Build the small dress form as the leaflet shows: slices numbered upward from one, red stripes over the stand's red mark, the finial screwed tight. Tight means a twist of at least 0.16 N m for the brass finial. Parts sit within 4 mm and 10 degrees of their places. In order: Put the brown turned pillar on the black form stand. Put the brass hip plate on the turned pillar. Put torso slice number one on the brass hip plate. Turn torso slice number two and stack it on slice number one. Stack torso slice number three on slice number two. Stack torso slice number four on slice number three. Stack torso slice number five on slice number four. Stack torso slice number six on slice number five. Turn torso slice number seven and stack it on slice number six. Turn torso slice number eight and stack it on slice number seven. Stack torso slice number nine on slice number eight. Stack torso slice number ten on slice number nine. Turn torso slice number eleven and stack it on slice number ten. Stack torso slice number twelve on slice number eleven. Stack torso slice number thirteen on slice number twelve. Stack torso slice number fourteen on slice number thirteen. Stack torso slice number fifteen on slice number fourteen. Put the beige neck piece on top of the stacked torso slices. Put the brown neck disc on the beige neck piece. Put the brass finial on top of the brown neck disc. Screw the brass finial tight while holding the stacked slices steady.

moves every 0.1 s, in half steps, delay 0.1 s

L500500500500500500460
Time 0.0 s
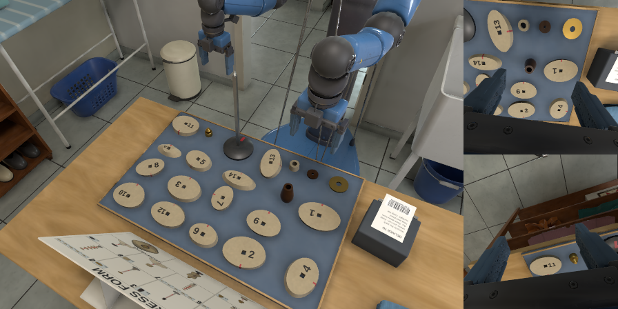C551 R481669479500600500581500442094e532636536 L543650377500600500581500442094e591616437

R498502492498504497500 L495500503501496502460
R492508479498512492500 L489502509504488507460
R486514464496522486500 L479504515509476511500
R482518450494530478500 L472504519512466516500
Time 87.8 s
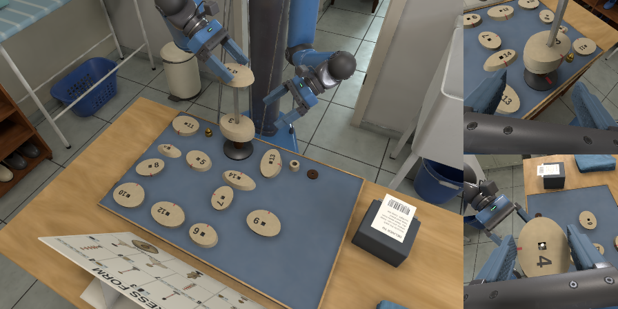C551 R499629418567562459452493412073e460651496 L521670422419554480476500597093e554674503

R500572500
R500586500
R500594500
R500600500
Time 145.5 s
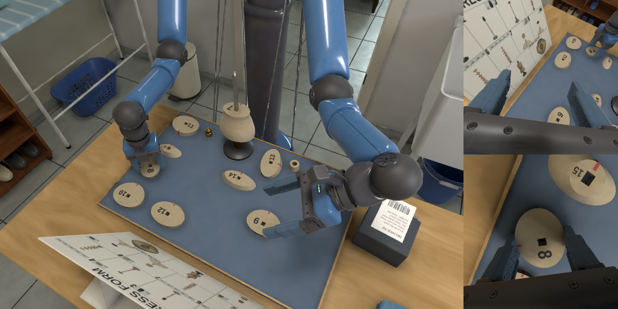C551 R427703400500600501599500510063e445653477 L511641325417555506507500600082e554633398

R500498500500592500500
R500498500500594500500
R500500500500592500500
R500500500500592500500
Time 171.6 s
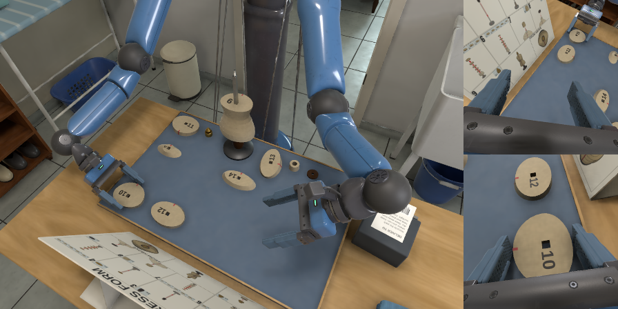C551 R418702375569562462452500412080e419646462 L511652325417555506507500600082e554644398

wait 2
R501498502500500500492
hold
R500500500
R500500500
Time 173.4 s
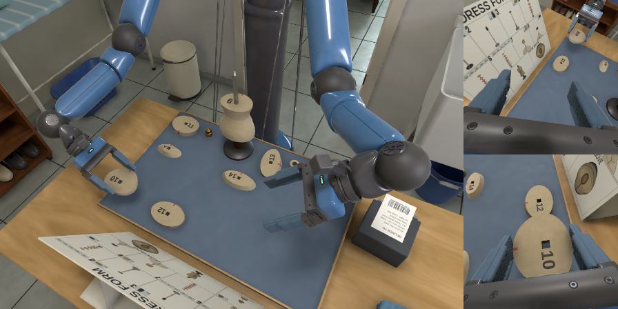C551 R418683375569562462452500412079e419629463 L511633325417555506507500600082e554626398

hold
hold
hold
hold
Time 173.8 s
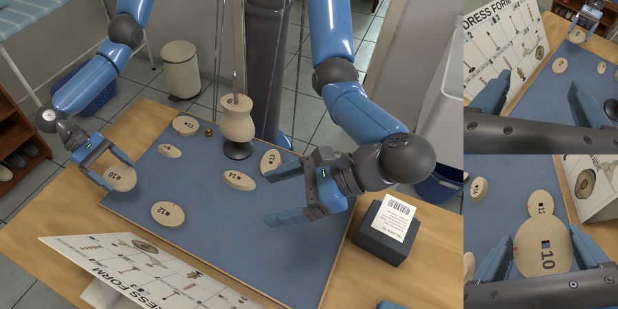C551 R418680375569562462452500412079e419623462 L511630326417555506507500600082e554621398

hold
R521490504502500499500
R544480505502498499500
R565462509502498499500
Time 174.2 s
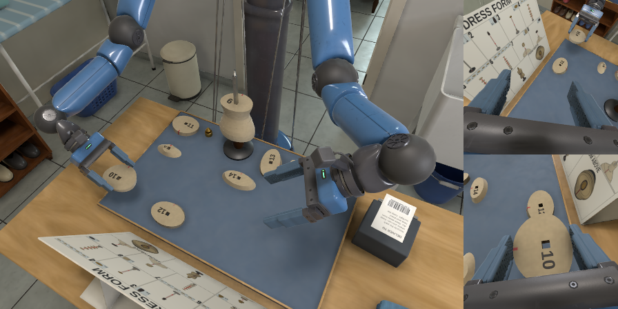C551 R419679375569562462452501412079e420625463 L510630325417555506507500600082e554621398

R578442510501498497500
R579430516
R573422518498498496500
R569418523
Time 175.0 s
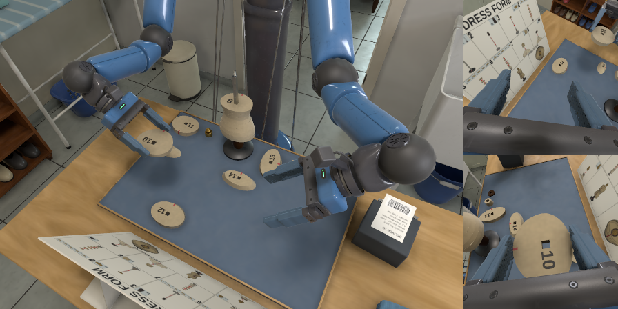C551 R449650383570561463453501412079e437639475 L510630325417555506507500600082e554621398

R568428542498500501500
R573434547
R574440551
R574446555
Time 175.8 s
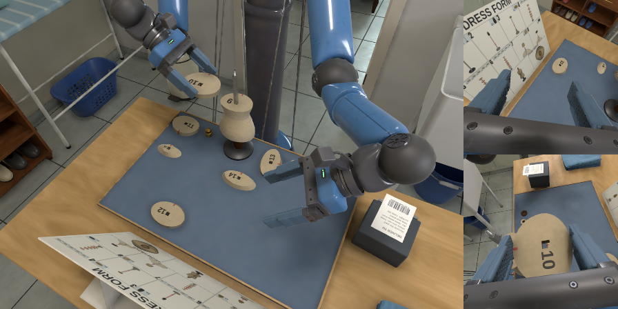C551 R481624405569562462452499412079e449644483 L510630325417555506507500600082e554621398

R575490563502500499500
R556504550
R536512532502500499500
R517510514
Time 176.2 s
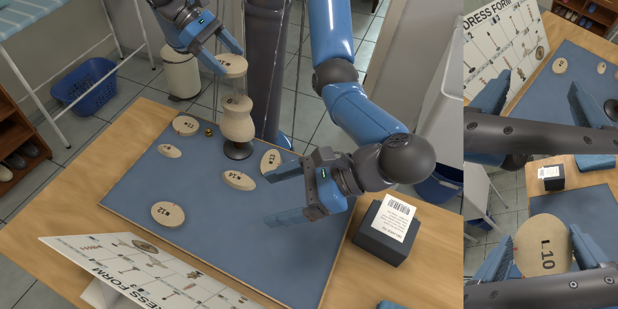C551 R497622418568562462452499413079e455647490 L511629325417555506507500600082e554621398

hold
hold
hold
R502504499500498500500
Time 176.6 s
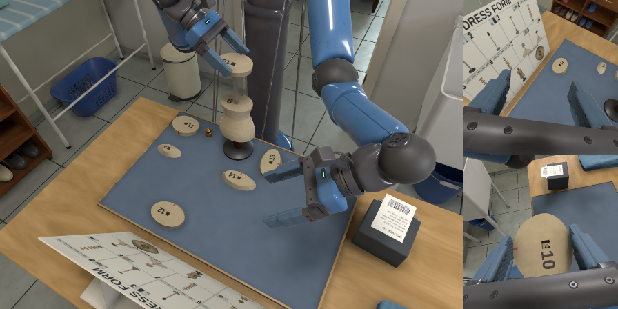C551 R499623419569562462452500413079e456648493 L510630325417555506507500600082e554621398

R506512498
R504520498499498498500
R500528500
R498532501
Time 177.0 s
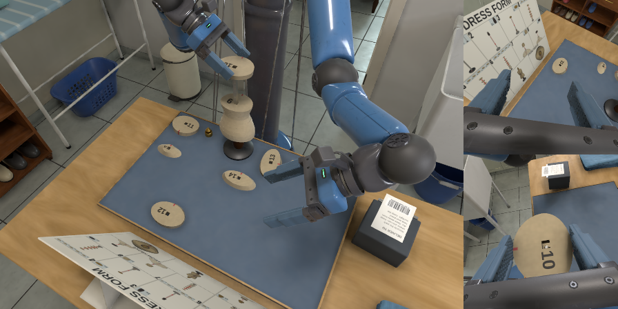C551 R500626419569562463453500412079e456648494 L511629325417555506507500600082e554621398

R500536500
R500558500
R500578500
R498580501
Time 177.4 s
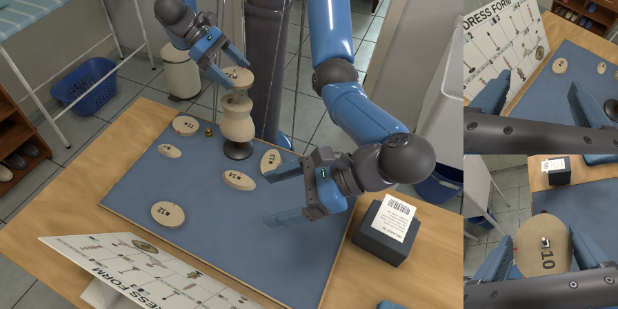C551 R500635419570562463453500412079e455650502 L511629325417555506507500600082e554621398

R498570501
R498550501
R500530500500502500514
R500514500
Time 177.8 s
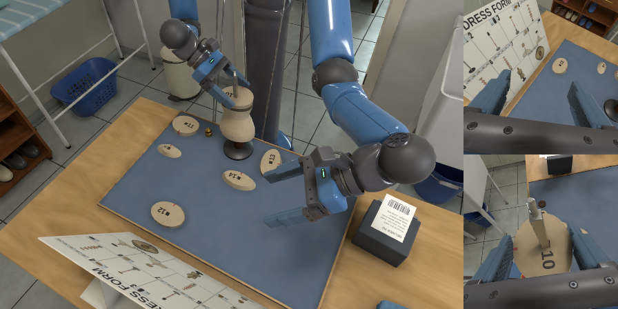C551 R499650419570561463453500412079e455651511 L510629325417555506507500600082e554621398

R500504500501500502500
hold
hold
hold
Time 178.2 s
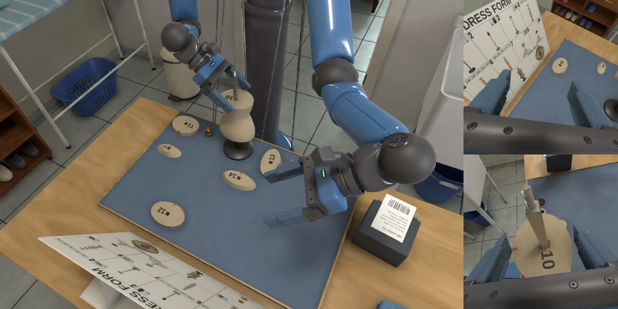C551 R499652419569562463453500412093e455651512 L511629325417555506507500600082e554621398

hold
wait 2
R484488509
R469474518498498501500
R454466524493494505500
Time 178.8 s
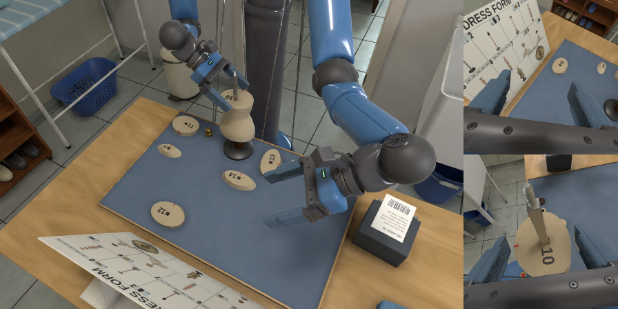C551 R497650420569562463453500412093e455651512 L511630325417555506507500600082e554621398

R445470530488486512500
R442488532476474526500
R444508531466460537500
R447528529464452542500
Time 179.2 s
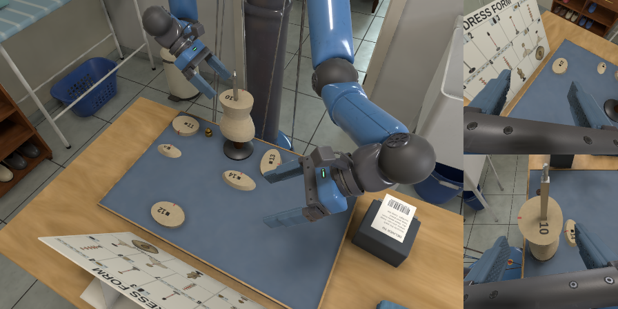C551 R485646426566566464467482407093e454651514 L510629325417555506507500600082e554621398

R449538529464448544500
R453546527469446544500
R457550527472446541500
R460554528475444539500
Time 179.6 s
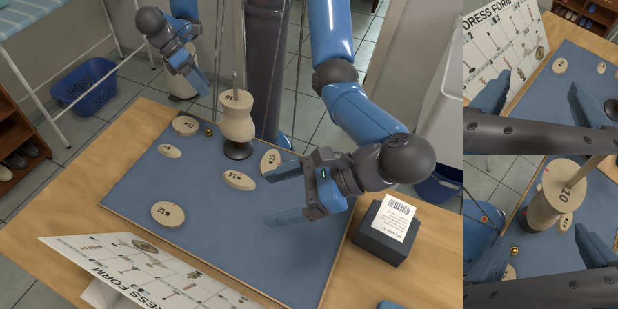C551 R474655432556577470515454412093e454651517 L511629325417555506507500600082e554621398

R463556529477442538500
R464556529479438537500
R467558530483436536500
R468556527484434533500
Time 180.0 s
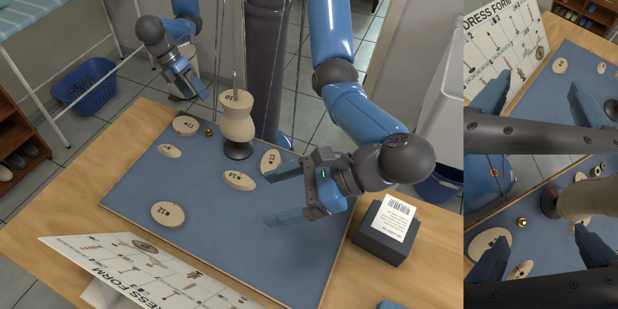C551 R466667439545587479563452439093e455651521 L511629325417555506507500600082e554621398

R471556528486432532500
R473554527486430532500
R474552525488426532500
R473548523490422533500
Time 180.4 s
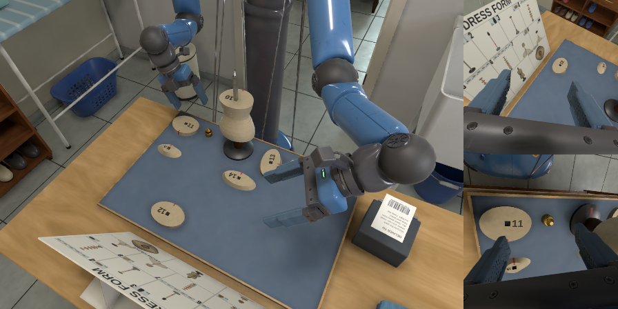C551 R460680445531594488593467486093e456651525 L510629325417555506507500600082e554621398

R474544520492420532500
R475538513493420529500
R476532506493420529500
R480524498493422529500
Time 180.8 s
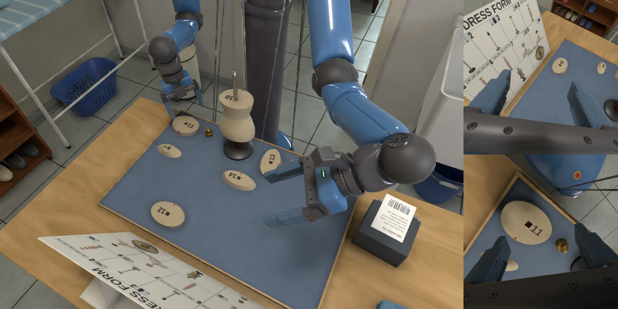C551 R454689448513599496589490545093e456651527 L511629325417555506507500600082e554621398

R483518492495426528500
R489516490496444521500
R493514490497464512500
R498508494498482505500
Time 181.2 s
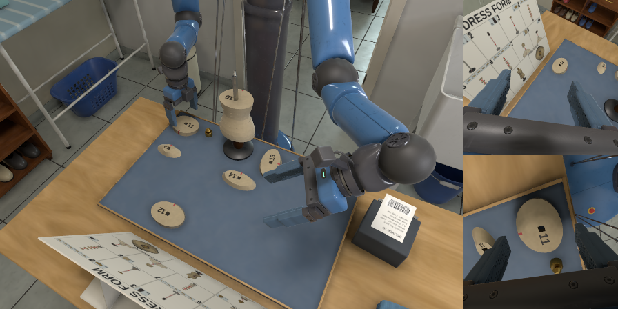C551 R451693446497600495558506581093e455651528 L511629325417555506507500600082e554621398

R499502498499496503500
hold
hold
R501520497500500500496
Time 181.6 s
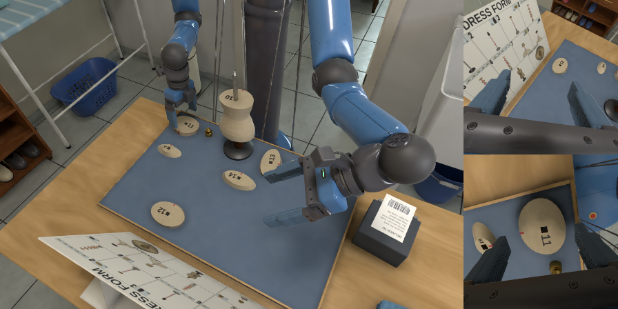C551 R451694446495600494554508584093e454651528 L510629325417555506507500600082e554621398

R502540495
R500544496
R499538498
R500522500
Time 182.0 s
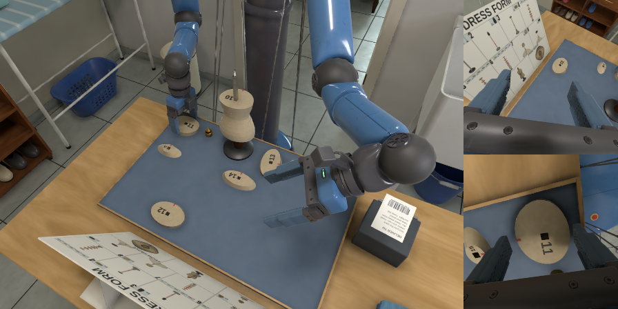C551 R451702445495600494554507584089e454651528 L511630325417555506507500600082e554621398

hold
hold
R500500500500500500486
R500500500
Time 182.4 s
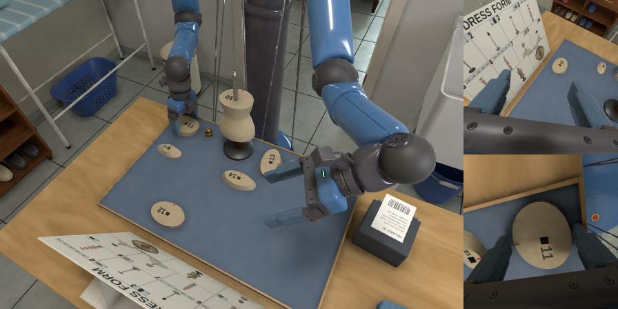C551 R451704445495600494554508584082e454651528 L511629325417555506507500600082e554621398

hold
hold
R500500500500500500496
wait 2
R500490500
R500482500498506501500
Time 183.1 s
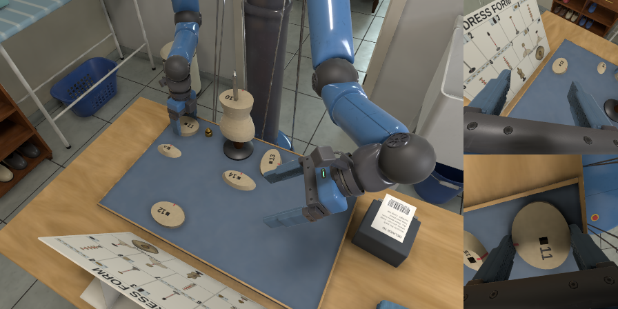C551 R451704445495600494554507584077e454651528 L511629325417555506507500600082e554621398

R502486499498538501500
R502494499500572500500
R502498499500586500500
R502500499500588500500
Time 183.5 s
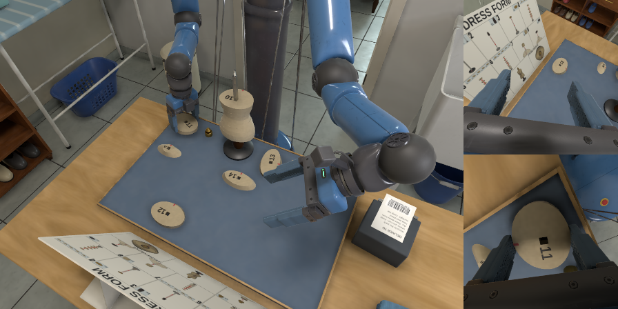C551 R451701445493600496581508559077e454651527 L511629325417555506507500600082e554621398

R502500499500588500500
R501498497500590500500
R502500499500590500500
R502500499500590500500
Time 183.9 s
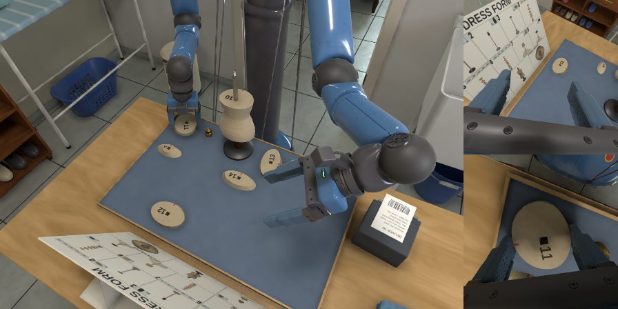C551 R451701444492600501600508495077e454651524 L511629325417555506507500600082e554621398

R502500499500590500500
R501498497498590501500
R502498499498590501500
R502500499500590500500
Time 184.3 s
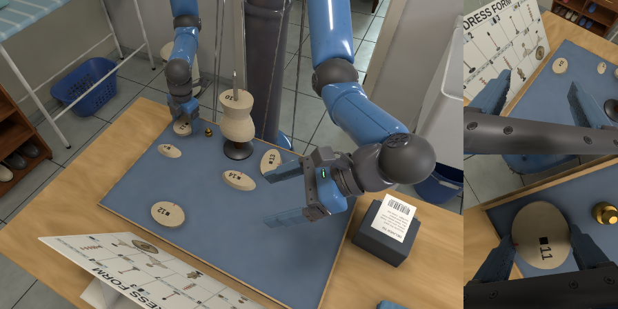C551 R452701444494600506574509433077e454651520 L511629325417555506507500600082e554621398

R502500499500590500500
R500500500500588500500
R500500500500590500500
R502498499498590501500
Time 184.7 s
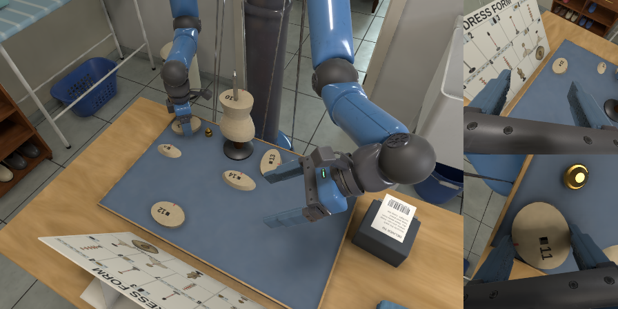C551 R452701444499600509515509401077e454651519 L511629325417555506507500600082e554621398

R502498499498590501500
R500500500500584500500
R500506500500552500500
R500512500
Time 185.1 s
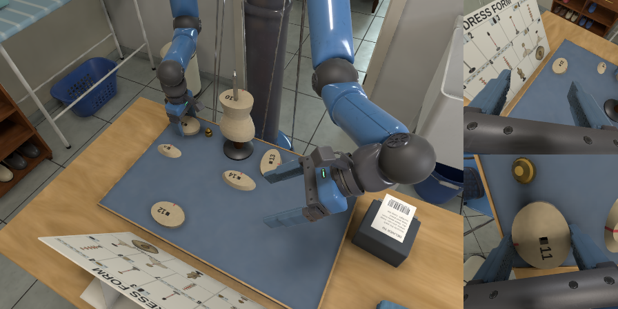C551 R452701444503600507454508412077e454651519 L511629325417555506507500600082e554621398

R500512500
R500508500500500500510
R500502500500500500509
R500500500
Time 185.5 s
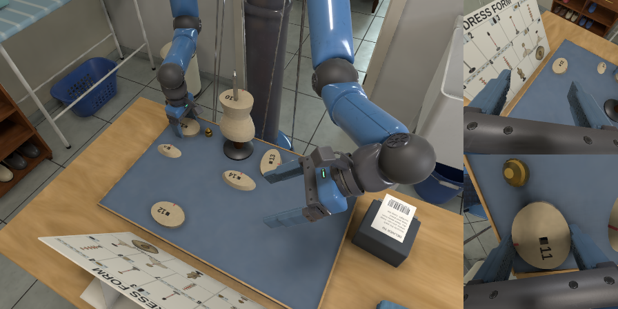C551 R452704444504600507451508413077e454651519 L510629325417555506507500600082e554621398

hold
hold
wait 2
R502498499497502493500
R502496499492502486500
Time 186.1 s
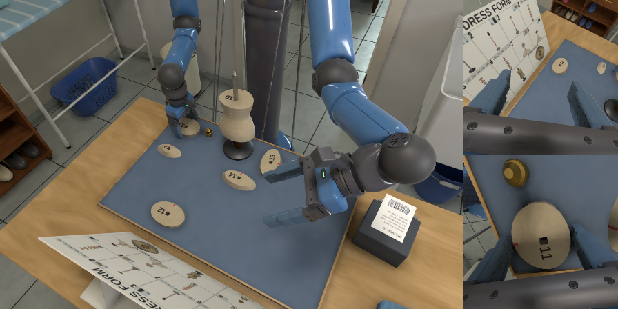C551 R452704444504600507451508413086e454651519 L511629325417555506507500600082e554621398

R502496499486502478500
R504496500484502472500
R504494498482502469500
R504494498482502469500
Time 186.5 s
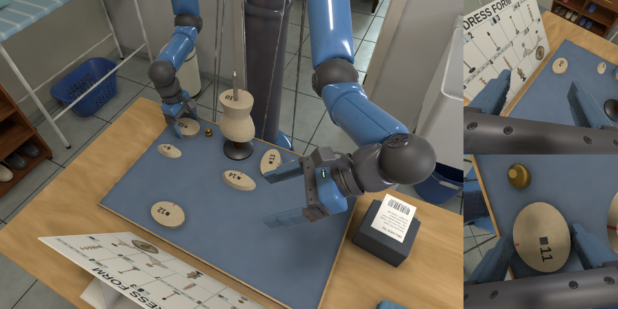C551 R453703443519598498451508413086e455651523 L511629325417555506507500600082e554621398

R503494497482504469500
R504494498482504469500
R502494499482502469500
R502496499481502467500
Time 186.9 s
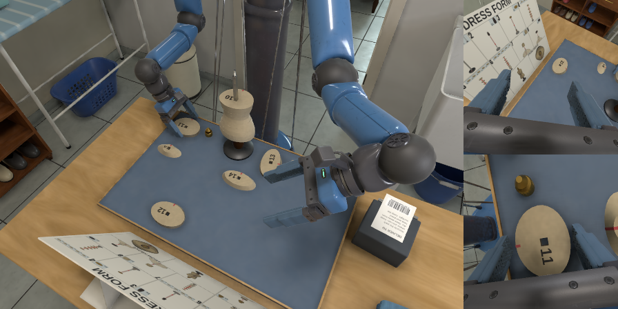C551 R454702443542589484451508413086e458651526 L511629325417555506507500600082e554621398

R502496499481502467500
R502496499482502469500
R502498499484502468500
R502498499485504470500
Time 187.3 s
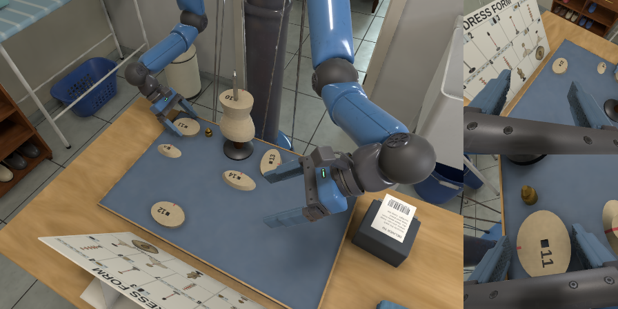C551 R454701443562573472452508413086e460651526 L511629325417555506507500600082e554621398

R501500497486504478500
R500502500489502485488
R500500500494500492500
hold
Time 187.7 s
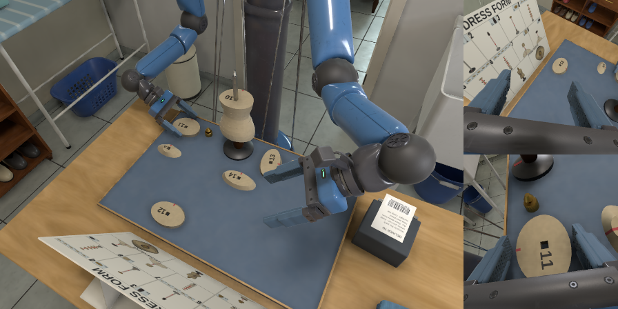C551 R454701442574557464451508413086e460651525 L510629325417555506507500600082e554621398

hold
hold
hold
R500482500502500499496
R501458497
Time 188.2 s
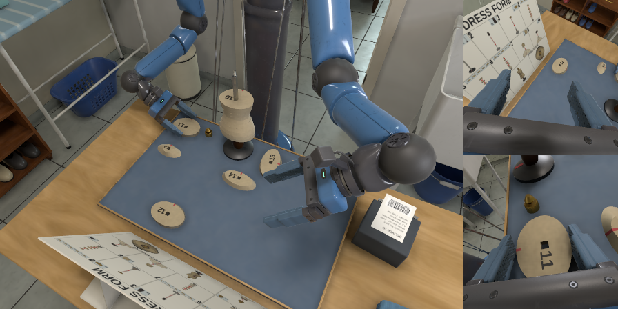C551 R454701442574556463452507413077e460651524 L511629325417555506507500600082e554621398

R504434485499500498500
R509418470498500494500
R511408460497498493500
R510406458496498495500
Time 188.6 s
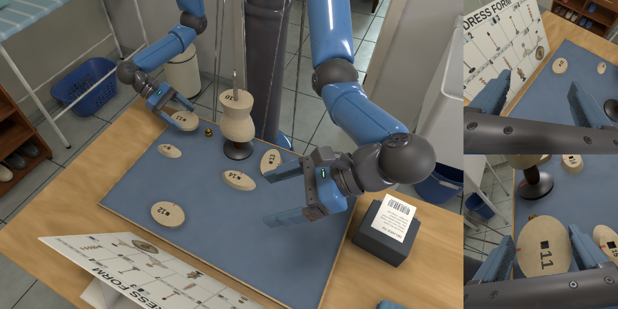C551 R455687439575555463451508413077e459651524 L511629325417555506507500600082e554621398

R513404460495498498500
R518406462495496498500
R522406464495496498500
R525406467493496499500
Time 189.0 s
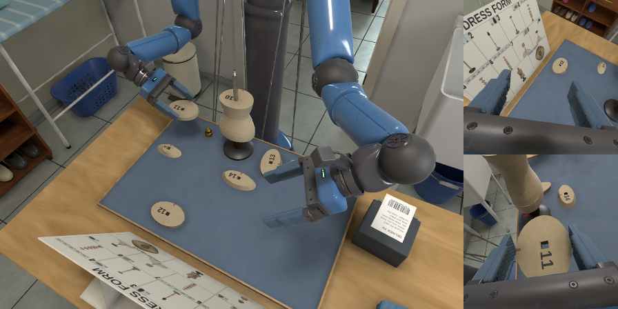C551 R458667430577552463453507412077e455651518 L510630325417555506507500600082e554621398

R531406471494496501500
R535406476494496502500
R541408478494496502500
R546410480494498502500
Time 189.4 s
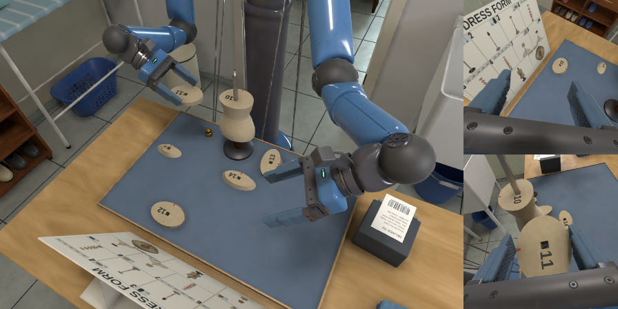C551 R465646423577552463456502410077e450651510 L510629325417555506507500600082e554621398

R553414486494498502500
R559418490497500503500
R569428492501502502500
R577440493503504501500
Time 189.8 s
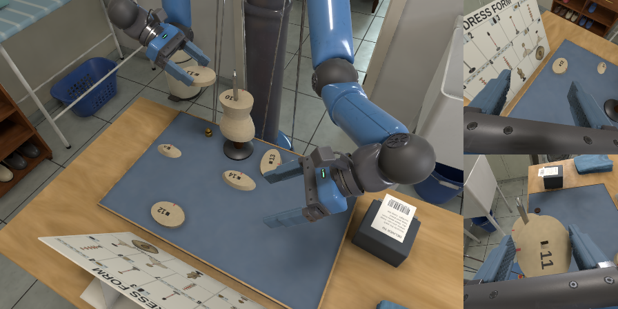C551 R476627420576553462457498410077e449649499 L510630325417555506507500600082e554621398

R581462495508506499500
R577488497514506496500
R556510500512504497500
R533522501508504499500
